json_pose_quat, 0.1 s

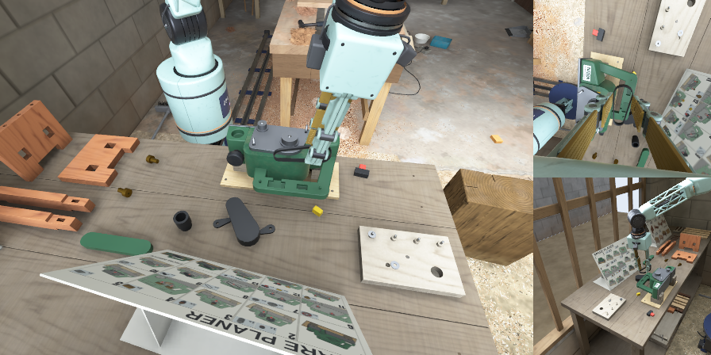R 558 -628 221, -16 5 -99, 5 -100 -6, 44. Camera 535 -1018 582, -13 62 -77, 99 16 -4
{"arm": {"position": [0.558, -0.628, 0.221], "rotation": [0.029, -0.996, -0.025, 0.080], "gripper": 0.044}}

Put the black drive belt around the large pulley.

{"arm": {"position": [0.525, -0.589, 0.242], "rotation": [0.043, -0.986, 0.110, 0.118], "gripper": 0.034}}
